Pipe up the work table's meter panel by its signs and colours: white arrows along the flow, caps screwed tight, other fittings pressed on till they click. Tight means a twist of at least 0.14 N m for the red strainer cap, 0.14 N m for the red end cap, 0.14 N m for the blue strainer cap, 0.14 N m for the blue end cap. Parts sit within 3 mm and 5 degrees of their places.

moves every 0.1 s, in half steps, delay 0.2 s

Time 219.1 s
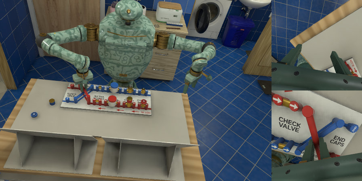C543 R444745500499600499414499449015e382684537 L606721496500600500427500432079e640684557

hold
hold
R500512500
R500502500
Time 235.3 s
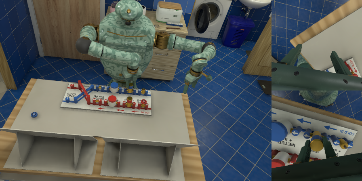C543 R517741512500600500594500534032e447668509 L606721496500600500427500432079e640684557

R500498500500608502500
R500498500500610502500e496522494
R500498500500610502504
R500498500500610500500
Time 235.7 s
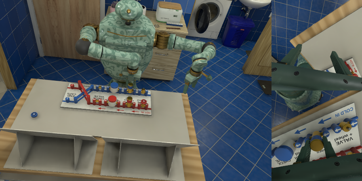C543 R517741512500600500591500460032e446671508 L606721496500600500427500432079e640684557

R500498500500610500500
R500498500500610502500
R500498500500610502500
R500498500502612500500
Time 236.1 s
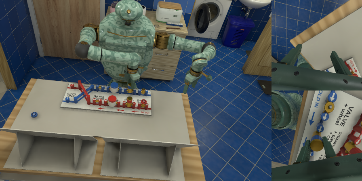C543 R517741512500600499533499405032e446675507 L606721496500600500427500432079e640684557

R500498500502612500500
R500498500500610500500
R500498500500610500500e496532496
R500498500502610500500
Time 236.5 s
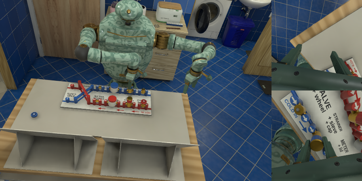C543 R517741512500600499452499412032e446679506 L606721496500600500427500432079e640684557

R500498500502610500500
R500498500502610500500
R500498500500610500500
R500498500500610500500
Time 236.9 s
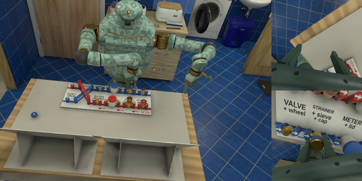C543 R517741512500600500403500476032e445686506 L606721496500600500427500432079e640684557

R500498500502610500500
R500498500502610500500
R500498500500610500500e504536502
R500498500500610502500
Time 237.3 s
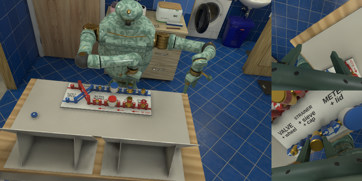C543 R517741513500600500417500555032e445692506 L606721496500600500427500432079e640684557

R500498500502610500500
R500498500502608500500
R500498500502590500500
R500498500502570500500
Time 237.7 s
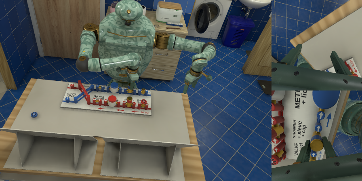C543 R517742513500600500484500599032e446700506 L606721496500600500427500432079e640684557

R500498500502540500500
hold
hold
R500500500500500500500
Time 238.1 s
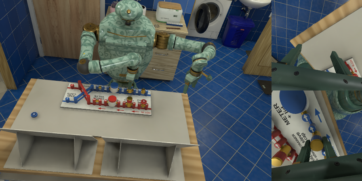C543 R517742513500600500527500596032e447702507 L606721496500600500427500432079e640684557

hold
hold
hold
R500498500500500500511
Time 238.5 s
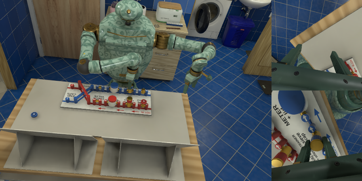C543 R517742513500600500528500596032e447702507 L606721496500600500427500432079e640684557

R500498498502498500500
R500498498502468500500
R500500502500434500500
R500500504498410498500
R500500502500396498500
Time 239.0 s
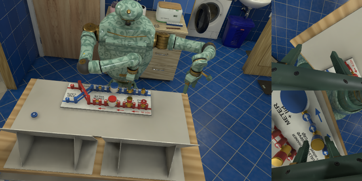C543 R517742512500600501513499599043e447700507 L606721496500600500427500432079e640684557

R498498500500390500500
R498498500498390500500
R500498502500388498500
R500500502500388498500
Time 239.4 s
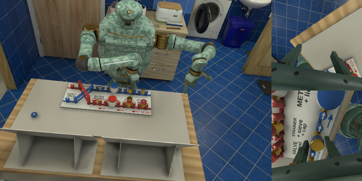C543 R517742512500600500439500580043e445692506 L606721496500600500427500432079e640684557

R500500500500390500500e500474500
R500498502500390500500
R500498502498388498500
R500498502498390498500
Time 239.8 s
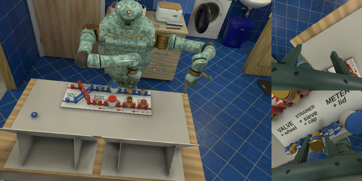C543 R517742512499600500400499509043e445686506 L606721496500600500427500432079e640684557

R498500500500390500500
R500500500500390500500
R500498500500390498500
R500498502500388498500
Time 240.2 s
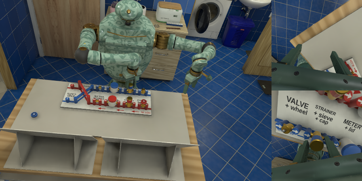C543 R517742512500600500427500432043e446680506 L606721496500600500427500432079e640684557

R500498500500388500500e502484502
R500500500500390500500
R500500500500390498500
R500498502500390498500
